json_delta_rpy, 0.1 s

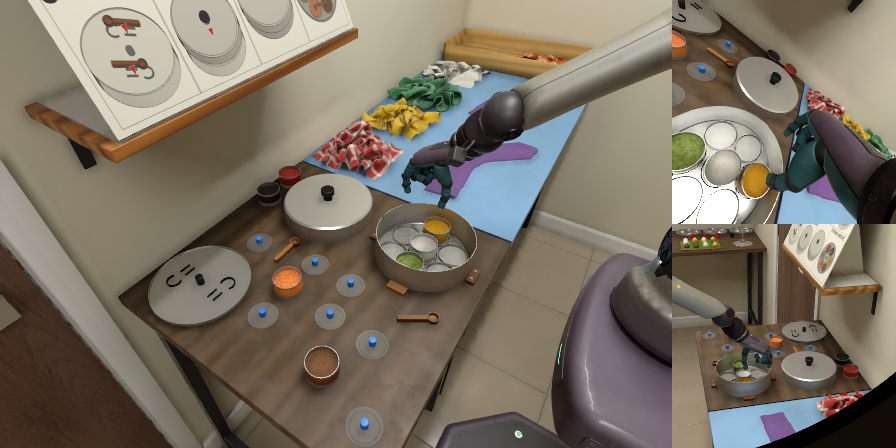R 463 -191 946, -1 1 -100, 100 -9 -1, 44, tips 15 6 124, 15 87 125, 6 43 74, -10 40 65, -22 39 57. Base. Camera 226 444 1465, 44 -60 -67, -82 -57 -3

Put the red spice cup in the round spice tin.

{"arm": {"position": {"x": 23.0, "y": 1.4, "z": 0.1}, "rotation": {"roll": -0.1, "pitch": 0.0, "yaw": -2.8}, "little": {"little_x": 0.5, "little_y": 0.0, "little_z": 0.9}}}
